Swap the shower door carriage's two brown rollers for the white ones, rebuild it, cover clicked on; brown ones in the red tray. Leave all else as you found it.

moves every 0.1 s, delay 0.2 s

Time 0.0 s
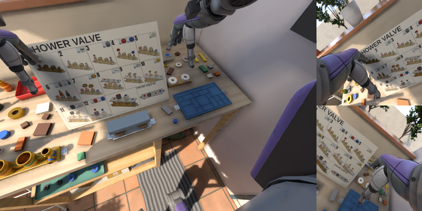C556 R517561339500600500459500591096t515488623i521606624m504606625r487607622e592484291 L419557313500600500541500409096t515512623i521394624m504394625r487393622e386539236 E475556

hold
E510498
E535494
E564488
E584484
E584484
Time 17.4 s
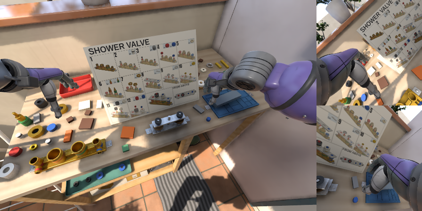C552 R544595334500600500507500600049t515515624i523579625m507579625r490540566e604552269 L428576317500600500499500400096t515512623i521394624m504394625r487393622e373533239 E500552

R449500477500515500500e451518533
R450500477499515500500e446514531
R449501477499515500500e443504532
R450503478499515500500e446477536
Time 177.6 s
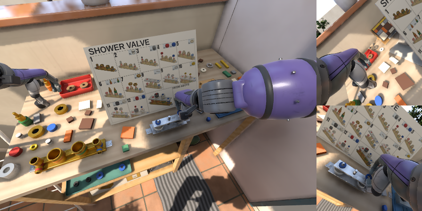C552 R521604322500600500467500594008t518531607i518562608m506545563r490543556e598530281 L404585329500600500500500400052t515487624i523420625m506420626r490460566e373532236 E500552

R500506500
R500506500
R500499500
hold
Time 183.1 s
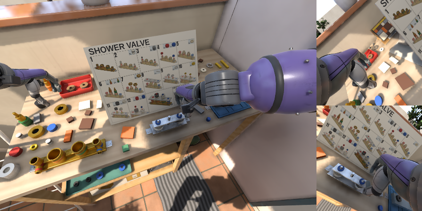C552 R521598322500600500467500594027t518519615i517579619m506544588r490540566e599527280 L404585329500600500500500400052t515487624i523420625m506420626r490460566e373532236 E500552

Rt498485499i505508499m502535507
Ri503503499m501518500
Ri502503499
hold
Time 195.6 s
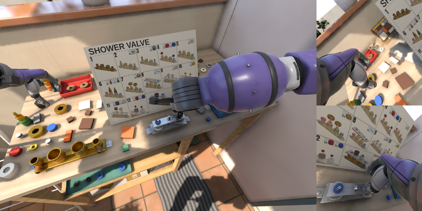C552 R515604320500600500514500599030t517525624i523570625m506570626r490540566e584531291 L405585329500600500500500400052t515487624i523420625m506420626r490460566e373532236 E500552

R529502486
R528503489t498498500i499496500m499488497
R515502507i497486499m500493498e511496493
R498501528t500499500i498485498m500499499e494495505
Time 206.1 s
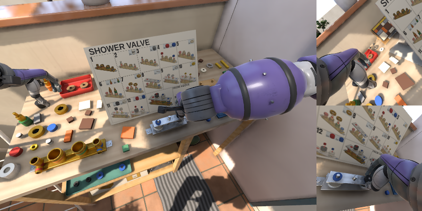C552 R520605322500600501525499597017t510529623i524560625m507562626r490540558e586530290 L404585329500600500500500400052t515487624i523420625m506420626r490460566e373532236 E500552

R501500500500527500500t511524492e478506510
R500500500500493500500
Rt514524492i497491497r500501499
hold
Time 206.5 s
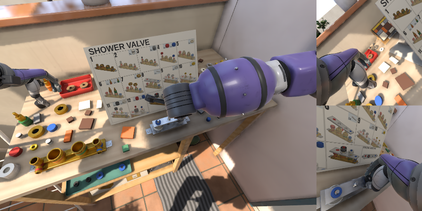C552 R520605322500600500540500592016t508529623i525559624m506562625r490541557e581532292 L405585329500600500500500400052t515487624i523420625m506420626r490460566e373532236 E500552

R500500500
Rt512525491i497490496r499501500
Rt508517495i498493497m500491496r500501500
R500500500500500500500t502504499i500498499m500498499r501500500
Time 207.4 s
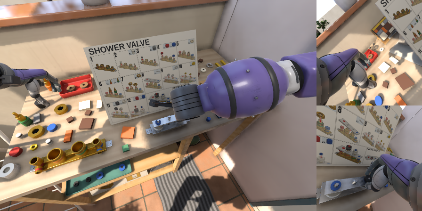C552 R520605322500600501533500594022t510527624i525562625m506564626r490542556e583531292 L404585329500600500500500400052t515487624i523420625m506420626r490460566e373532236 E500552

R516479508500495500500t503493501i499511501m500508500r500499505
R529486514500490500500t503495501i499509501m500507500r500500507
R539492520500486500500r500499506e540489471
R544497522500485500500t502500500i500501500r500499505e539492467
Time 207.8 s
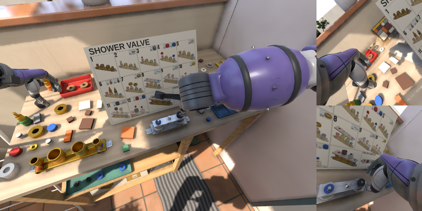C552 R528596326500600501523499597038t514520624i524573626m506573625r490541562e591526286 L404585329500600500500500400052t515487624i523420625m506420626r490460566e373532236 E500552

R546500523500485500500e537495465
R545500523500486500500e530497468
R546500523500485500500e524497471
R545502522500485500500
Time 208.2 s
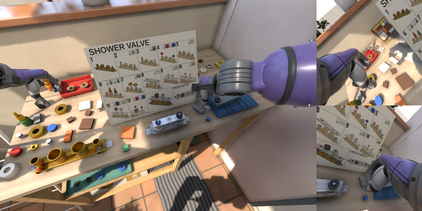C552 R546596335500600500504500600038t515520624i524573626m506573625r490540565e606524272 L404586329500600500500500400052t515487624i523420625m506420626r490460566e372532236 E500552

R542507522500486500500r500500501
R537514519500487500500
R523518512501490500500
R511518505501494499500
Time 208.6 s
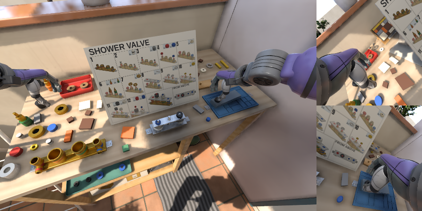C552 R564600344500600500483500599038t515521624i524573626m506573625r490540566e612524265 L404586329500600500500500400052t515487624i523420625m506420626r490460566e372532236 E500552

R503510501
hold
R499500500500500500500
hold
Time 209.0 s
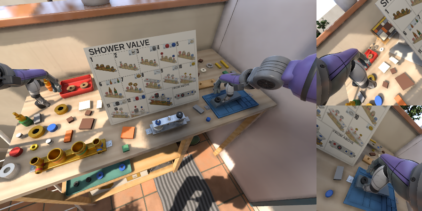C552 R567604345501600500478500597038t515521624i524573626m506573625r490540566e612526265 L404586329500600500500500400052t515487624i523420625m506420626r490460566e373532236 E500552

R500500500
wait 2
R500505500t500502500i500499500m500499500
R499510500t500506499i499496499m500497499r500501499
R499511500t500503500i500498500m500498500
R499509500t500499500r499500500e498501503
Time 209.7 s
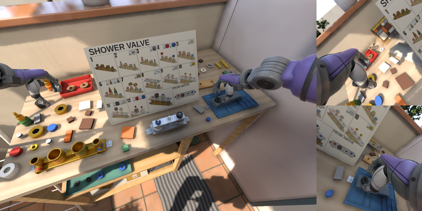C552 R567606345501600500478500597037t515521624i524573626m506573625r490540566e612527266 L404586329500600500500500400052t515487624i523420625m506420626r490460566e373532236 E500552

R500505500i500501500m500501500r500500501
hold
hold
hold
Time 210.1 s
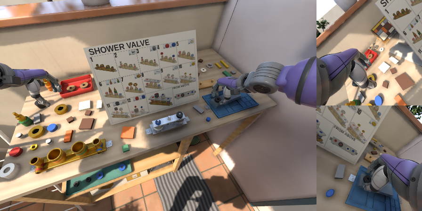C552 R566609345500600500478500597035t515522624i524571625m506572625r490540566e611527266 L404586329500600500500500400052t515487624i523420625m506420626r490460566e373532236 E500552

Rt500503500i500498500m500498500
Rt500505500i500496500m500496500
Rm500496500
Rt500504500i500496500m500496500
Rt500504500i500496500m500496500
Ri500496500m500496500
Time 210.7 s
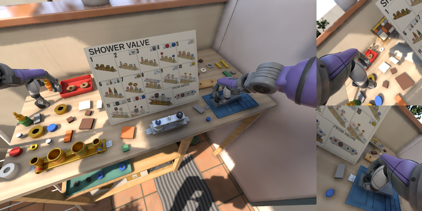C552 R566609345500600500478500597027t515526624i523568625m506568625r490540566e611527266 L404585329500600500500500400052t515487624i523420625m506420626r490460566e373532236 E500552

Rt500504500i500496500m500496500
Rt500499500i500501500m500496500
Rt500501500i500501500m500501500
Rt500506498i500498499m500499499r500500499
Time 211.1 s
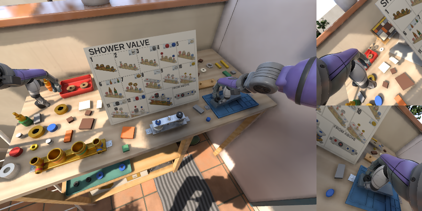C552 R566609345500600500478500597021t515528625i524565625m506564625r490540566e611527266 L404585329500600500500500400052t515487624i523420625m506420626r490460566e373532236 E500552

Rt501512497i499494499m500497498r500500497
Rt500508498i500496499
R500498500t501508498i499495499m500496499r500500497
R499489499500498501500m500495499r500500497
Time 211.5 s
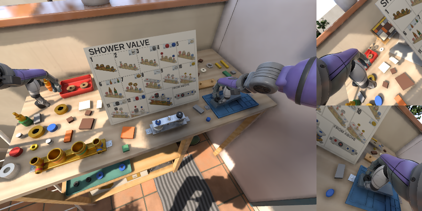C552 R566609345500600500478500597019t515530624i524565625m506564625r490541565e611527266 L404586329500600500500500400052t515487624i523420625m506420626r490460566e373532236 E500552

R496479498500497501500t501509498
R484472492500494500500i499495499r500500497
R470471486500491500500r500500497
R459481481499489500500e497489504
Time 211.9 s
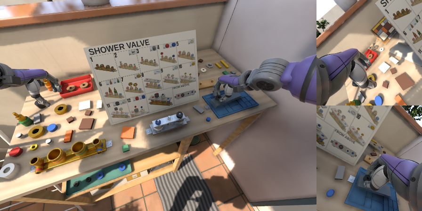C552 R565603344500600501474499597019t516530624i523564625m506564625r490541561e612524264 L404585329500600500500500400052t515487624i523420625m506420626r490460566e372532236 E500552

R452492478499488500500t500511497i499494498m500495498r500501497e492494511
R450499477500488500500e488497516
R449500476500489500500t500513496i499493498m499494497
R449500476500489500500r499501499
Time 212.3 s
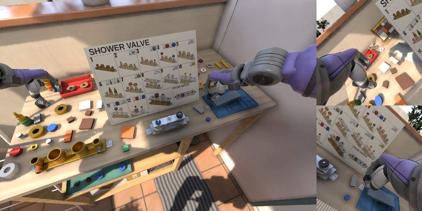C552 R546596336500600500459500591019t515530624i523564625m506564625r490541558e609521268 L404586329500600500500500400052t515487624i523420625m506420626r490460566e373532236 E500552

R449500476499488501500
R449500477499488501500r500501499e477499524
R451500477500489500500
R451501477500489500500
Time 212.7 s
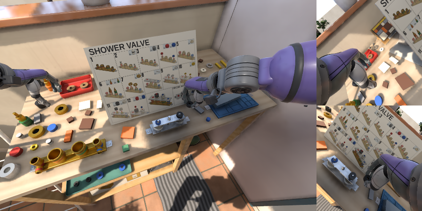C552 R524596325500600500443500582018t515530624i523564625m506563624r489542556e601521278 L404586329500600500500500400052t515487624i523420625m506420626r490460566e373532236 E500552

R453503478500489500500
R464508483500491501500e475506518
R477511489500494501500
R489508495
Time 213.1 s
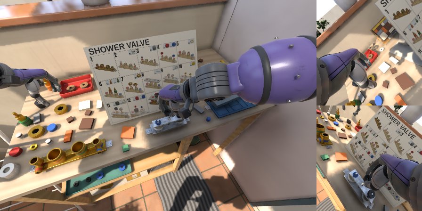C552 R502597315500600500430500571018t515530624i523564625m505563624r490543556e590523288 L404585329500600500500500400052t515487624i523420625m506420626r490460566e373532236 E500552

hold
R500500500
hold
hold
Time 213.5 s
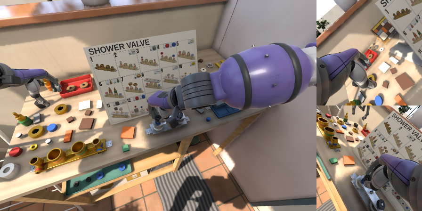C552 R499599314500600500428500570018t515530624i523564625m505563624r490543556e587525289 L404585329500600500500500400052t515487624i523420625m506420626r490460566e373532236 E500552

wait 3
R500501501
R500503501
R500504500
R500504500
R500505500
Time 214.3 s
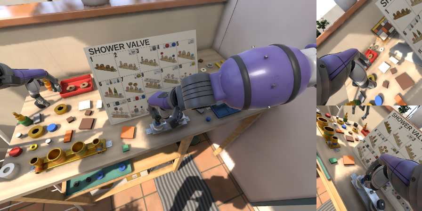C552 R499600314500600500428500570018t515530624i523564625m505563624r490543556e587526289 L404585329500600500500500400052t515487624i523420625m506420626r490460566e373532236 E500552

R500505500
R500505500
R500500500
hold
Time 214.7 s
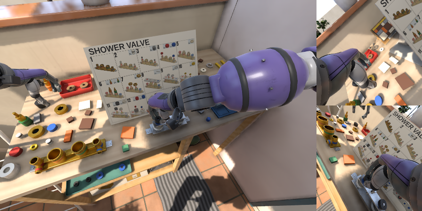C552 R499603314500600500428500570018t515530624i523564625m505563624r490543556e587527289 L404585329500600500500500400052t515487624i523420625m506420626r490460566e373532236 E500552

hold
hold
Rt500510497m501497499
Rt501503500i500499500m501499501r500500501
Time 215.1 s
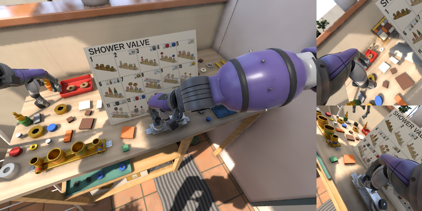C552 R499601314499600500428500570013t515534623i523561625m505561624r490543556e587527289 L404585329500600500500500400052t515487624i523420625m506420626r490460566e372532236 E500552

Rt501502500m500499500r500500502
R500502499t501504500i500499500m500498500
Rt501505499m500498499
Rt501506498i500498499m500497499
R500501500r500500499
Rt501507497i500497499m500496498
hold
R500499499t501506498i500499500r500500499
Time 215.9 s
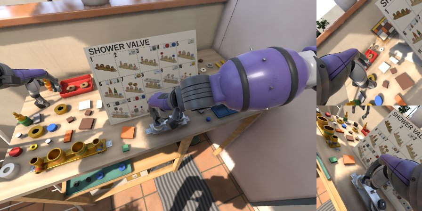C552 R499601314500600500428500570009t515536623i523559624m506561624r490543557e587526289 L404585329500600500500500400052t515487624i523420625m506420626r490460566e373532236 E500552

Rt501503499i500500501m500498499
R500501499
R500502499t501505499i500499500m500497499
R500504499t501504499
Rt501505498
Rt501507497i500498499m500496498
R501503500
Rt501508498
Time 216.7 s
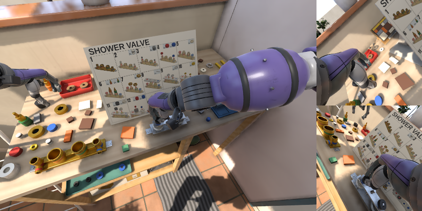C552 R499601314499600500428499570009t515536622i523559624m506561624r490543556e587527289 L404585329500600500500500400052t515487624i523420625m506420626r490460566e373532236 E500552

R501502499
hold
R500501499
R498500499
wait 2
R499499500500499500500
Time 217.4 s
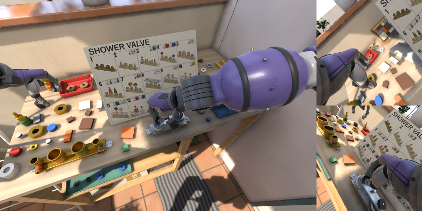C552 R499601314500600500428500570009t515536623i523559624m506562624r490543556e587527289 L404585329500600500500500400052t515487624i523420625m506420626r490460566e372532236 E500552

R499500500
R499501500
R500502500
R500503500
R499503500
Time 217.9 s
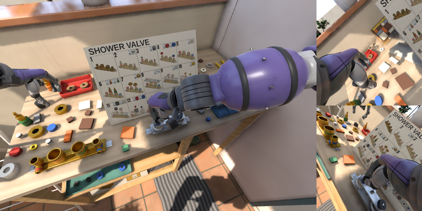C552 R499601315500600500428500569009t515536623i524559624m506561624r490543556e587527289 L404585329500600500500500400052t515487624i523420625m506420626r490460566e372532236 E500552

R498502501
R500501501
R501501501
hold
R501502500
hold
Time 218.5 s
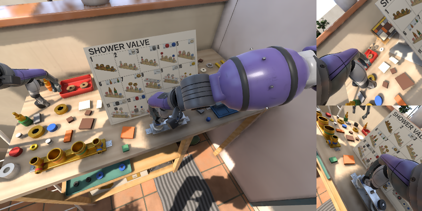C552 R499601315500600500428500569009t516536623i524559624m506561624r490543556e587526289 L404585329500600500500500400052t515487624i523420625m506420626r490460566e373532236 E500552

R501503501
R501502502
R502501502
hold
R502500501
R501499501
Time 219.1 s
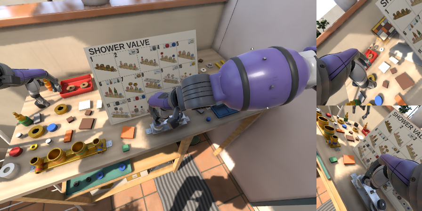C552 R499601315499600500428500569009t516537623i524559624m506561624r490543556e588526289 L404585329500600500500500400052t515487624i523420625m506420626r490460566e373532236 E500552

R501501501
hold
R500503501
hold
R501503500
R502502500
R501501499
R501501498
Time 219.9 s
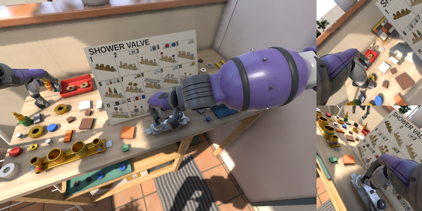C552 R499601315499600500428500569009t516537623i524559624m506561624r490543556e588527289 L404585329500600500500500400052t515487624i523420625m506420626r490460566e373532236 E500552

R501500498
R500500497
R499500499i499497499
R499501499
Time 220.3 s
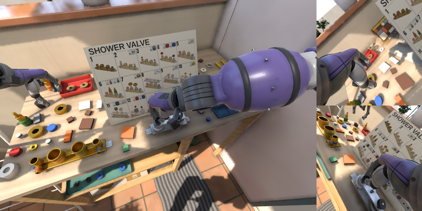C552 R499601314500600500428500569009t516537623i524560624m506562624r490543556e588527289 L404585329500600500500500400052t515487624i523420625m506420626r490460566e372532236 E500552

R499502499
R500503500
hold
R499503499
R498502498
R498501497
R498500497
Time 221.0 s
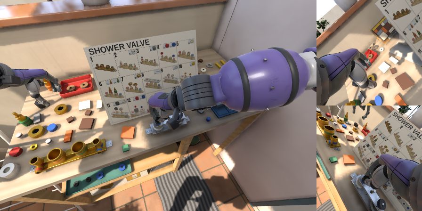C552 R499601314500600500428499569009t515537623i523560624m506561624r490543556e588527289 L404585329500600500500500400052t515487624i523420625m506420626r490460566e372532236 E500552

R497499498
R498500499
R499501500
R499502500
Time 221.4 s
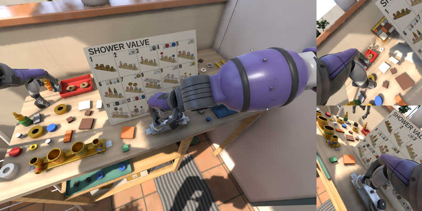C552 R499601314500600500428500570009t515536623i523559624m506561624r490543556e587527289 L404585329500600500500500400052t515487624i523420625m506420626r490460566e372532236 E500552

R499503500
hold
R498503499
R498502500
R499501500
R500501500
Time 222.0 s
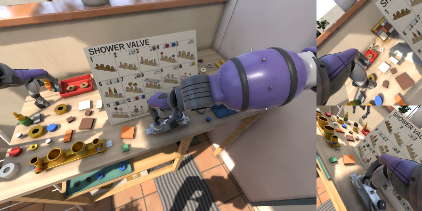C552 R499601315500600500428500569009t515536623i523559624m506561624r490543556e587527289 L404585329500600500500500400052t515487624i523420625m506420626r490460566e372532236 E500552

hold
R500502500
hold
R499501501
R498501501
R497501501
R498499502
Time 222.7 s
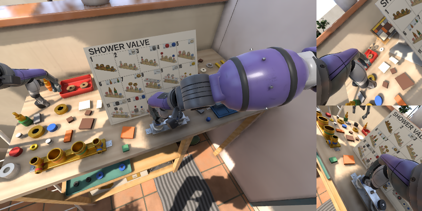C552 R499601315500600500428500569009t515535623i523558624m506561624r490543556e587527289 L404585329500600500500500400052t515487624i523420625m506420626r490460566e372532236 E500552

R500499501
R501500501
R500501501
R500502501t501507497m500498499
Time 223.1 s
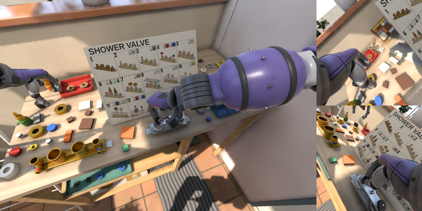C552 R499601315500600500428500569009t515535623i523558624m506560624r490543556e587527289 L404585329500600500500500400052t515487624i523420625m506420626r490460566e373532236 E500552

R500503500t501509497m500497499
hold
R499502502
R500501501
R501501500
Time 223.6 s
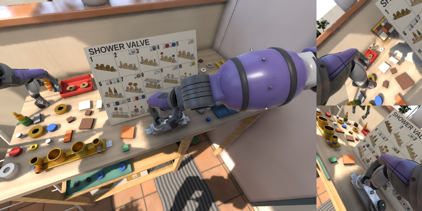C552 R499601315500600500428500569009t516535623i523558624m507560623r490543556e587527289 L404585329500600500500500400052t515487624i523420625m506420626r490460566e372532236 E500552

hold
R501502500
hold
R501503500
R501502501
R501501502
hold
R502500501
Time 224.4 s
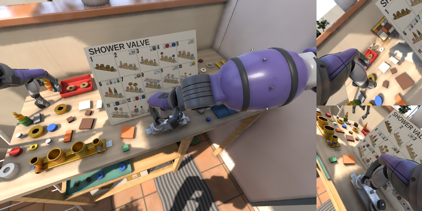C552 R499601315499600500428500569009t516536623i523559624m507560624r490543556e588527289 L404585329500600500500500400052t515487624i523420625m506420626r490460566e373532236 E500552

R501499501
R501500501
R500502500
hold
R500503500
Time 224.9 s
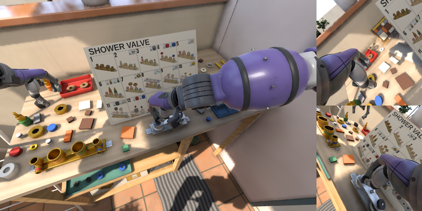C552 R499601315499600500428500569009t517536623i523559624m507560624r490543556e588527289 L404585329500600500500500400052t515487624i523420625m506420626r490460566e373532236 E500552

hold
R502502500
R502501499
R501501498
R501500498
R502500497
R501501499
